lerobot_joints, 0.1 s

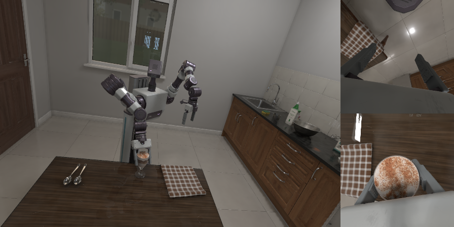R joints -22 131 2 132 -41 -24 169, 475 -435 131, 55 -25 -80, -40 -92 1, 73. L joints 156 0 -138 102 -29 57 -166, 445 22 286, 0 0 -100, 0 100 0, 104. Torso joints 581. Camera 1066 -1094 832, -54 75 -38, 76 63 18
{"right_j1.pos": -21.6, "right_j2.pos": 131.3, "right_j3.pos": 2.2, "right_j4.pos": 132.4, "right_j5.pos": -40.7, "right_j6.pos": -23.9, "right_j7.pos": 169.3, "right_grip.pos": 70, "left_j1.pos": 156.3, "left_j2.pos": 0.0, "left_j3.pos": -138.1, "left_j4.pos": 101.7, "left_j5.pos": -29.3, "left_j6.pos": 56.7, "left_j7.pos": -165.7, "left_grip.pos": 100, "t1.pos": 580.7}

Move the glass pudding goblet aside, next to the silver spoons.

{"right_j1.pos": -16.1, "right_j2.pos": 128.4, "right_j3.pos": -2.0, "right_j4.pos": 130.2, "right_j5.pos": -42.3, "right_j6.pos": -21.3, "right_j7.pos": 166.6, "right_grip.pos": 59, "left_j1.pos": 156.3, "left_j2.pos": 0.0, "left_j3.pos": -138.1, "left_j4.pos": 101.8, "left_j5.pos": -29.3, "left_j6.pos": 56.7, "left_j7.pos": -165.7, "left_grip.pos": 100, "t1.pos": 580.8}
